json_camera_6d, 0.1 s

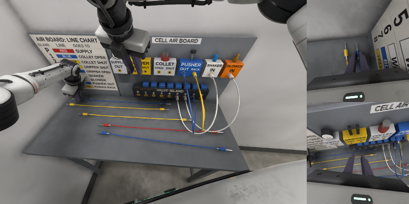R -69 -123 410, 6 28 96, 94 31 -15, 24. L -472 -23 659, -40 50 77, 8 -82 57, 13. Base. Head -13 47. Camera 485, 0 -68 -73
{"right": {"position": [-0.069, -0.123, 0.410], "rotation": [0.341, -0.907, 0.247, 0.938, 0.313, -0.148], "gripper": 0.024}, "left": {"position": [-0.472, -0.023, 0.659], "rotation": [-0.912, -0.289, -0.291, 0.077, -0.818, 0.570], "gripper": 0.013}, "base": [0.000, 0.000, 0.000], "head": [-0.231, 0.822]}

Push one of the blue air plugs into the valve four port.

{"right": {"position": [-0.069, -0.123, 0.411], "rotation": [0.341, -0.907, 0.247, 0.938, 0.313, -0.148], "gripper": 0.024}, "left": {"position": [-0.472, -0.022, 0.662], "rotation": [-0.913, -0.287, -0.290, 0.078, -0.821, 0.566], "gripper": 0.000}, "base": [0.000, 0.000, 0.000], "head": [-0.231, 0.822]}
